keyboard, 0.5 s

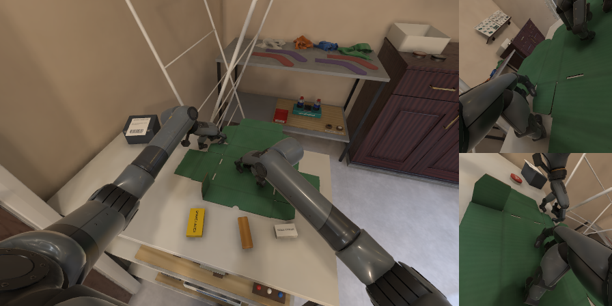R 72 577 464, -1 100 2, -62 -2 78, 43, tips 16 3 110, 27 81 113, 6 44 75, -13 40 66. L -71 579 636, 8 98 18, -91 15 -39, 25, tips 17 -18 107, 27 -75 109, 6 -44 75, -13 -40 67. Base. Head 17 45. Camera 1383, 0 70 71, 100 0 0

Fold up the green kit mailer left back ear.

R> z4 thumb 1 0 1 index 1 1 0 L> d15 r4 s5 B 0 0 0.1
